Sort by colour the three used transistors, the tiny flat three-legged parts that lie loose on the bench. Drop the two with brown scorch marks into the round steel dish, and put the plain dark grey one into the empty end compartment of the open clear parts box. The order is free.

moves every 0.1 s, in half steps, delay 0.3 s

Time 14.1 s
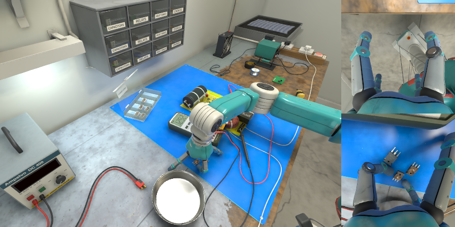C542 R526632334500600500535500406026t500480611i597500608m500519611r404500609e583592377 L581614263500600500491500600126t500573623i573500623m500427623r427500623e583563191

Rt500504500m500495500
Rt500504500m500495500
Rt500500499m500499499
Rt500501498i497500503m500496496r503500502
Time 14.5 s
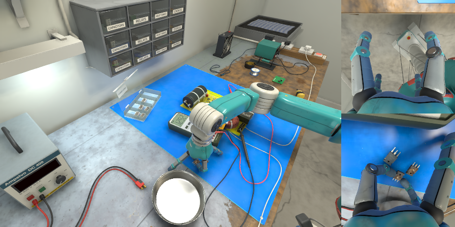C542 R526632334500600500535500406016t500485611i597500608m500514611r404500609e583592377 L581614263500600500491500600126t500573623i573500623m500427623r427500623e583563191

Rt500502497i495500504m500494495r505500504
Rt500504498i495500504m500494497r505500504
Ri495500504m500495498r505500504
Ri495500504m500496498r505500504
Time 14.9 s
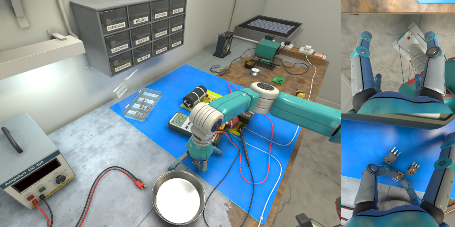C542 R526632334500600500535500406013t500486611i596500608m500513611r405500609e583592377 L581614263500600500491500600126t500573623i573500623m500427623r427500623e583563191

Ri495500504r506500504
R503496501i495500504r506500504
R501486502i494500504r506500504
R500472500i496500503m500495498r506500503
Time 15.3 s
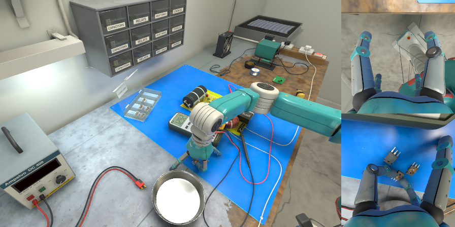C542 R526632334500600500535500406012t500487611i591500613m500512611r410500613e583592377 L581614263500600500491500600126t500573623i573500623m500427623r427500623e583563191

R499454498
R496440493i499500501r504500502e495460491
R484440475i501500500m500495497e483452473
R470450453e471458452
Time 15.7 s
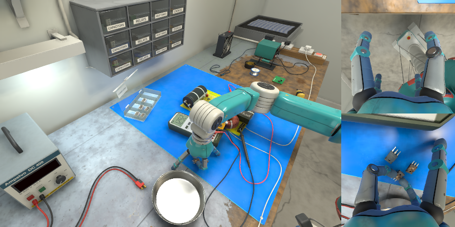C542 R526630334500600500535500406011t500487611i586500617m500512611r416500618e583590377 L581614263500600500491500600126t500573623i573500623m500427623r427500623e583563191

R457474434499500498500e460476431
R453494430
R456506433
R461504441
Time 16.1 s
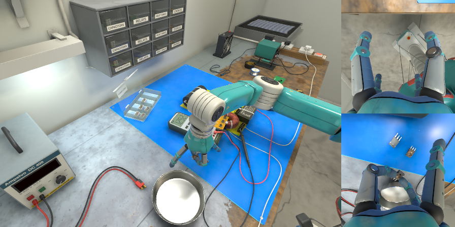C542 R522617329500600500535501406011t500487611i585500617m500511611r421500620e579581371 L581614263500600500491500600126t500573623i573500623m500427623r427500623e583563191

R469504451
R473502460
R479502470
R488500479
